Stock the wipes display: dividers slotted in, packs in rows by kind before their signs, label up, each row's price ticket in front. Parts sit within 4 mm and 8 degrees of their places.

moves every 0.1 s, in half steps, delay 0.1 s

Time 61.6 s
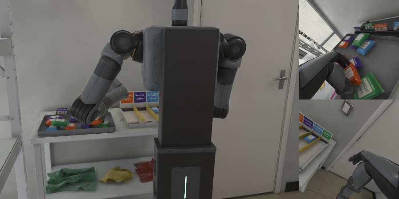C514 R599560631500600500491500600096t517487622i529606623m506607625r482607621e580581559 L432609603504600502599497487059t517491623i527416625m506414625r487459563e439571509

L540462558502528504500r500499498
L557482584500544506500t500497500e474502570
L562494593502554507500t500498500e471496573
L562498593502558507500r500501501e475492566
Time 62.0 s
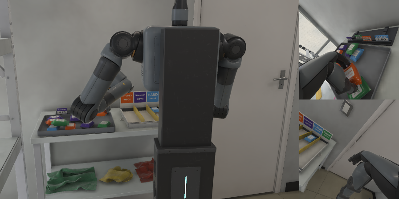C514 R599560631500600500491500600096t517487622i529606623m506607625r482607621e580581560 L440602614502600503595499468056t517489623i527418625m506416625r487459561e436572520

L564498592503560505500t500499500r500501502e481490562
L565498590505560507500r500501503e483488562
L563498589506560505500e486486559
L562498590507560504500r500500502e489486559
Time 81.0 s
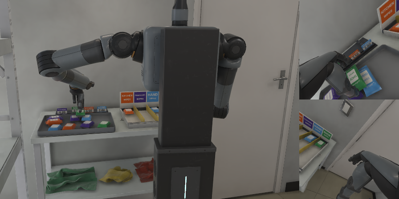C514 R599560631500600500491500600096t517487622i529606623m506607625r482607621e580581560 L405606634501600500520499402082t516502623i528404625m506404625r487460567e404530525

L501532498
L501524498
L500512500
hold
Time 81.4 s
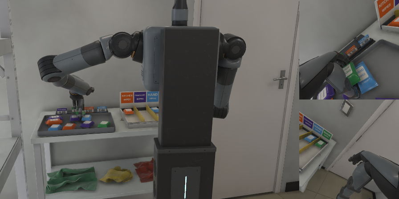C514 R599560631500600500491500600096t517487622i529606623m506607625r482607621e580581560 L405612634502600500520500402085t516504623i528403625m506403625r487460567e405534525

hold
L501500498
Lm500501500
hold
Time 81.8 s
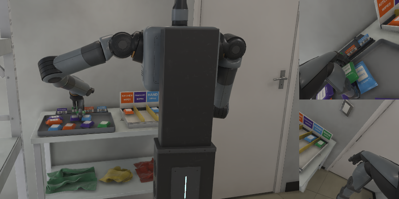C514 R599560631500600500491500600096t517487622i529606623m506607625r482607621e580581560 L405612634502600500520500402085t516504623i528403625m506402625r487460567e405534525

hold
hold
hold
L500502500t501496500i500504500m500503500
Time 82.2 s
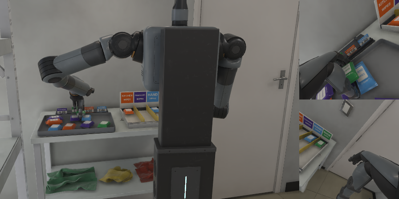C514 R599560631500600500491500600096t517487622i529606623m506607625r482607621e580581560 L405612634502600500520500402085t516504623i528403625m506403625r487460567e405534525

Lt501491500i499509500m500509500
L500502500t500488500i499512500m500512500
Lt500498500i500501500m500501500
Lt500494500i500503500m500502500r500500498
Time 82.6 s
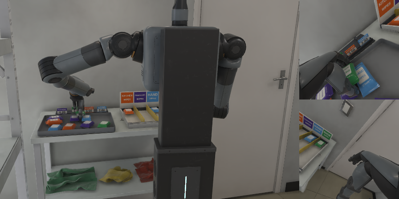C514 R599560631500600500491500600096t517487622i529606623m506607625r482607621e580581560 L405612634502600500520500402069t517496624i527411625m506410625r487460567e405535525

Lt500497500i500504500m500504500r500500501
Li500503500m500503500r500500499
L500496500t500495500i500503500m500504499r500500498
L500482500t500495500i500503500m500503499
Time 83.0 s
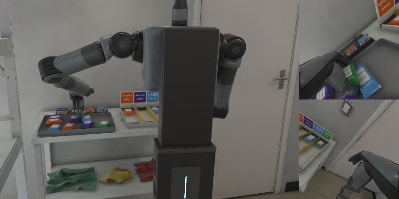C514 R599560631500600500491500600096t517487622i529606623m506607625r482607621e580581560 L405613634502600500520500402062t517492624i527414625m506413625r487460566e405535525

L506464500t500495500r500500497e490470499
L530454502t500496500i500504500m500503500r500500497e491472498
L560456504t500496500m500503500r500500497e497488497
L588470505t500497500r500499498
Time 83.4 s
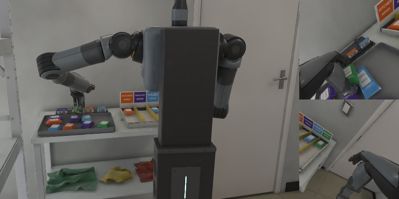C514 R599560631500600500491500600096t517487622i529606623m506607625r482607621e580581560 L408606634502600500520500402057t517489624i527416625m506416624r487460563e404530524

L604484505t500498500
L611496506t500499500r500499501
L611500506r500500502
L611500506500498500500t500499500
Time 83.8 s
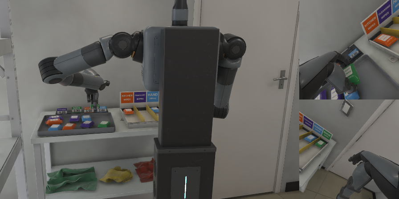C514 R599560631500600500491500600096t517487622i529606623m506607625r482607621e580581560 L429602635502600500520500402055t517488624i527417625m506417624r487459561e406537526

L610500505t500499500r500501502
L610500505e530554542
L611500506t500499500r500500502e533552547
L611500506500500500500e541552551
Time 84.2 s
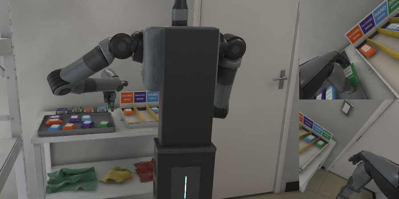C514 R599560631500600500491500600096t517487622i529606623m506607625r482607621e580581560 L452602636501600500521500402055t517489624i527417625m506417624r487460563e412549533

L610502505i500501500e548552552
L610502505t500499500e554550554
L610500505500500500500e560546557
L611500506e564540558
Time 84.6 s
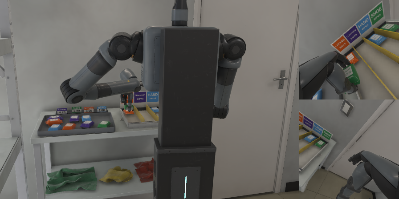C514 R599560631500600500491500600096t517487622i529606623m506607625r482607621e580581560 L476603637501600500521500402055t517489624i527417625m506417624r487459565e422561544

L611502506500498500500e569536557
L610500505e574532556
L610500505e576526555
L610500505500500500500e581520554
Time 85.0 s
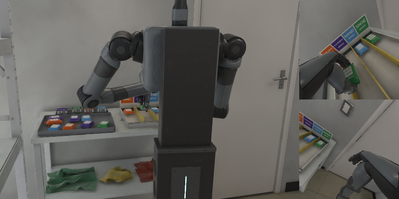C514 R599560631500600500491500600096t517487622i529606623m506607625r482607621e580581560 L500603638501600500522500403056t517489624i527417625m506417624r487459565e437569556

L610500505e583514551
L610500505500500500500e587508546
L608502506e587502543
L597504504r500500501e579498534
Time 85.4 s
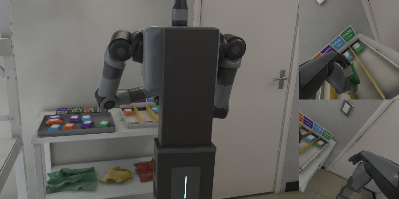C514 R599560631500600500491500600096t517487622i529606623m506607625r482607621e580581560 L527603639500600500523500403056t517489624i527417625m506417624r487459565e459572569

L581506504e566496525
L554512502
L531516501t500499500
L513510500
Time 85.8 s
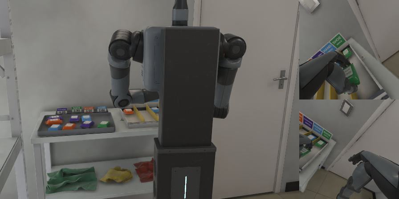C514 R600560631500600500491500600096t517487622i529606623m506607625r482607621e580581560 L542605640500600500523500403056t517489624i527417625m506417624r487459566e469571572

hold
hold
hold
hold
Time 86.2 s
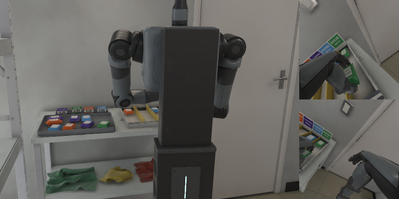C514 R599560631500600500491500600096t517487622i529606623m506607625r482607621e580581560 L544606640500600500522500403056t517489624i527417625m506417624r487459566e470571572

hold
L500516494502498501500
L501532490
L502538491500498500500
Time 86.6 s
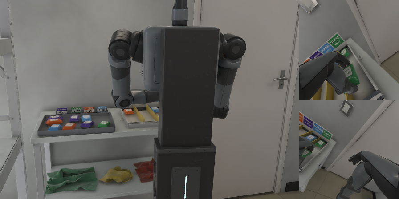C514 R599560631500600500491500600096t517487622i529606623m506607625r482607621e580581560 L543607640500600500523500403056t517489624i527417625m506417624r487459566e470572571

L501534496
L500530497
L498522499
L498512499
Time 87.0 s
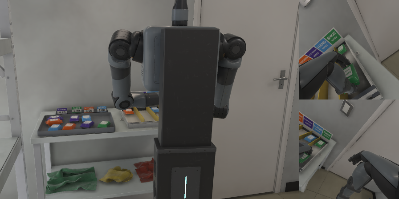C514 R599560631500600500491500600096t517487622i529606623m506607625r482607621e580581560 L544615638500600500524500403056t517489624i527417625m506417624r487459566e470573569

hold
hold
hold
hold
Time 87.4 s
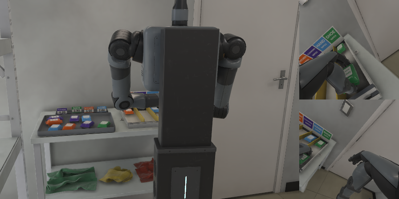C514 R599560631500600500491500600096t517487622i529606623m506607625r482607621e580581560 L543616638500600500524500403056t517489624i527417625m506417624r487459566e470573569

L502500501
Lt500501500i500499500m500499500
L503498500t500505500i500495500m500495500r500501501
Lt500507500i501493500m500493500
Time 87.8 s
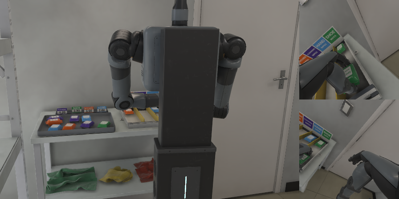C514 R599560631500600500491500600096t517487622i529606623m506607625r482607621e580581560 L544617638500600500524500403057t516490624i527417625m506417624r487459566e470573569

Lt500506500i501494500m500494500
L500496500t500504500m500496500
L500482500t501503500m500499500
L497464500e495494512
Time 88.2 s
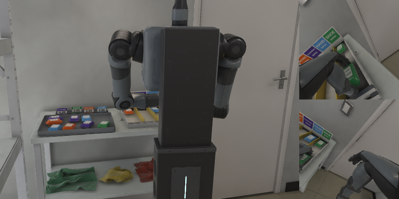C514 R599560631500600500491500600096t517487622i529606623m506607625r482607621e580581560 L544616638500600500524500403071t516496624i528410625m506410624r487460567e470573569

L485444495
L465436488500502500500t500500499
L436454476499506502500t500499500
L411476468499508502500
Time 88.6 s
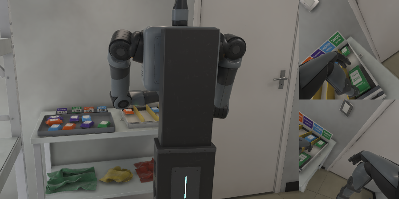C514 R600560631500600500491500600096t517487622i529606623m506607625r482607621e580581560 L541605637500600500523500403073t517498623i528409625m506409624r487460567e467573570

L397492467500510500500e400498454
L397498467500512500500e395488447
L398500465499514502500e398480441
L400500466499514502500e401470434
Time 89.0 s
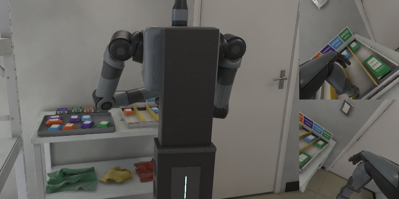C514 R599560631500600500491500600096t517487622i529606623m506607625r482607621e580581560 L517602630500600501514500401072t517498624i528409625m506409624r487460567e441571557

L400500466500514500500e404460431
L398500465500514500500e405448426
L398500465499514502500e412436424
L397500467499514502500e418422424
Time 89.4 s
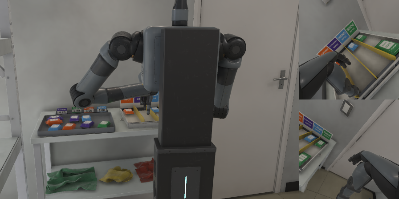C514 R599560631500600500491500600096t517487622i529606623m506607625r482607621e580581560 L495602622500600500504500400072t517497624i528409625m506409624r487460567e421560541

L398500465500512500500e425408425
L398500465500512500500
L398500465500514500500
L397500467499514502500
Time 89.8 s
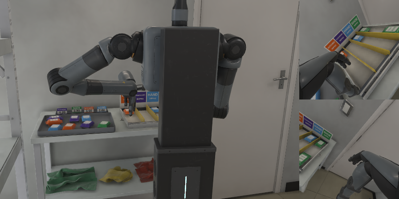C514 R599560631500600500491500600096t517487622i529606623m506607625r482607621e580581560 L473602615500600501494501400072t517497624i528409625m506409624r487460567e406537525

L398500468499512502500
L401502468500510500500
L414508471500508500500
L432514475
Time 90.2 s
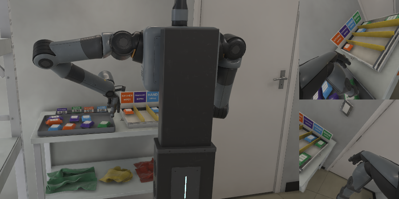C514 R599560631500600500491500600096t517487622i529606623m506607625r482607621e580581560 L454602609500600500486500401072t517497624i528409625m506409624r487460567e402516519

L453520484498502499500
L475522492
L491514498
hold
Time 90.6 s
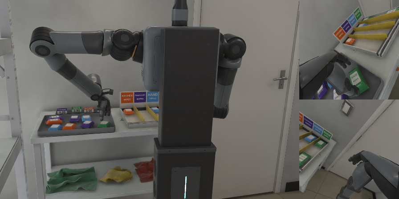C514 R599560631500600500491500600096t517487622i529606623m506607625r482607621e580581560 L443606605500600500483500401072t517497624i528409625m506409624r487460567e402508516

L500500500
L500500500
hold
hold
L501516498t499505500i501494500m500494500
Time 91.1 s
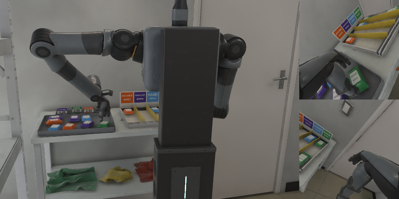C514 R599560631500600500491500600096t517487622i529606623m506607625r482607621e580581560 L443607605500600500483500401072t517497624i528409625m506409624r487460567e402509516

L504532495502502501500t499506500
L504540495
L503538497t500502500m500498500
L501530498
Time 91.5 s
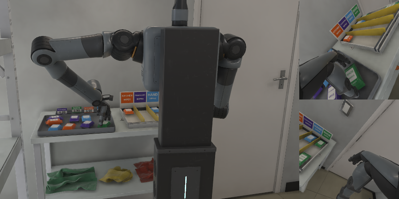C514 R599560631500600500491500600096t517487622i529606623m506607625r482607621e580581560 L443614605499600500482500402084t516503624i528404625m506404624r487460567e403518514

L502522501
L502512501
L500504500
hold
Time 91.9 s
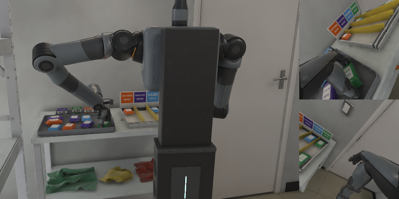C514 R599560631500600500491500600096t517487622i529606623m506607625r482607621e580581560 L443617605499600500482500402084t517503624i528403625m506403624r487460567e404522514

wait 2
L498500499t500495500i499505500m500506500
L497502500t500489500i499511500m500512500
Lt500489500i499512500m500512500
Lt500498500i500501500m500501500
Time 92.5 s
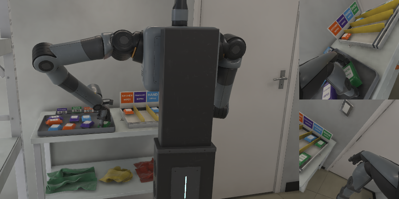C514 R599560631500600500491500600096t517487622i529606623m506607625r482607621e580581560 L443618605499600500482500402074t517499624i528408625m506409624r487460567e404522513

Lt500495500i500502500m500502500r500500498
Lt500494500i500502500m500503500r500500497
hold
L500496500i500503500r500500497
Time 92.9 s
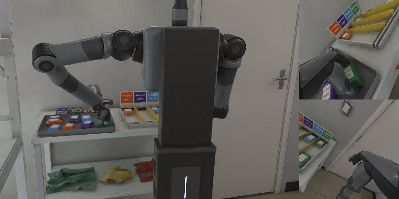C514 R599560631500600500491500600096t517487622i529606623m506607625r482607621e580581560 L443618605500600500482500402062t517492624i527414625m506414625r487460564e404522513

L500480500t500496500i500503500m500503500r500500497
L502462501t500495500i500503500m500503500
L513442509500498500500i500503500m500503500r500499498e490440521
L532430517i500503500m500503500e490440531
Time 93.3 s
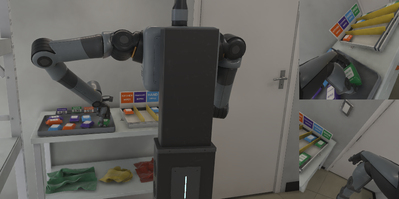C514 R599560631500600500491500600096t517487622i529606623m506607625r482607621e580581560 L443612605500600500483500401057t517490624i527416625m506416625r487460561e403518514

Re498500499 L558444534500494500500r500499499e494500534
L580470548500492500500t500498500r500499500
L592488553500490500500r500500501
L596496554500488500500r500500502
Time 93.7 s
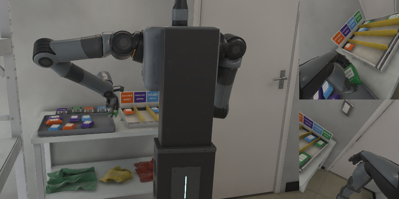C514 R599560631500600500491500600096t517487622i529606623m506607625r482607621e580581560 L457603613500600500488500401056t516489624i527417625m506417625r487459560e402518521

L598498555500488500500t500499500i500501500r500501502
L598498555500488500500r500500502
L596500554500488500500m500501500r500500502
L596500554500486500500r500500502e569584588
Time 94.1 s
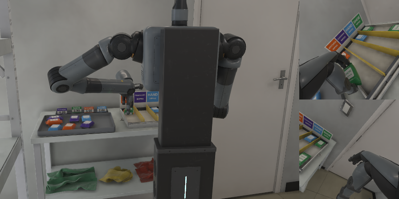C514 R599560631500600500491500600096t517487622i529606623m506607625r482607621e580581560 L478602624500600500497500400057t516490624i527417625m506418625r487459563e410546534

L596500554500486500500e575568591
L596500554500488500500e580556588
L596498554503488500500r500500501e587546583
L596498554503486500500e591534578
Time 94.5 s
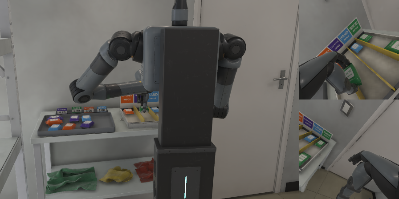C514 R599560631500600500491500600096t517487622i529606623m506607625r482607621e580581560 L499603636500600499506499400057t516490624i527417625m506417625r487459564e426562553

L596498554500486500500e594522575
L596500554500488500500t501499500e595512571
L595500553501490498500e595502564
L592500553501490498500e594494557
